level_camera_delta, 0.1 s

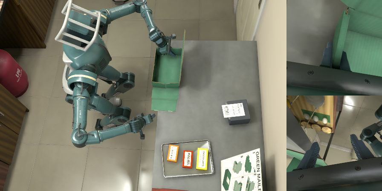R -190 1798 741, 26 79 56, -91 39 -13, 70. L -18 1749 1155, 48 87 -6, -12 -1 -99, 9. Base. Camera 2591, -11 89 44, 99 12 0

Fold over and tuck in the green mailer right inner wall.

R500500500500500500500 L502503500500500498496 B500500500
